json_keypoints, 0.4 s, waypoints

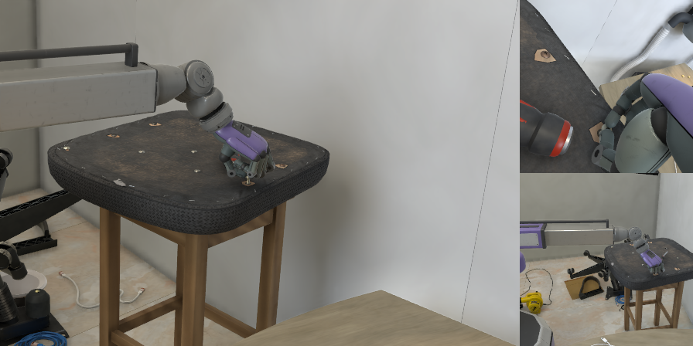R 554 730 205, -3 13 -99, 98 18 0, 0, tips 17 39 103, 19 57 102, 7 33 77, -8 29 70, -17 31 61. Camera 964 -712 783, -24 90 -35, 96 28 7
{"arm": {"points": [557.0, 714.0, 324.0, 544.1, 727.8, 205.0, 563.7, 731.5, 205.0], "thumb": [17.4, 38.6, 102.6], "index": [19.2, 57.1, 102.2], "middle": [6.5, 33.1, 77.3], "ring": [-8.2, 29.3, 69.5], "little": [-17.1, 31.1, 61.5]}}

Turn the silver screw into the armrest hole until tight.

{"arm": {"points": [549.6, 705.9, 319.7, 543.8, 730.5, 202.0, 563.8, 727.0, 202.0], "thumb": [17.6, 40.0, 102.4], "index": [19.4, 54.7, 101.7], "middle": [6.5, 34.0, 78.2], "ring": [-8.3, 30.1, 69.5], "little": [-16.9, 30.9, 63.8]}}
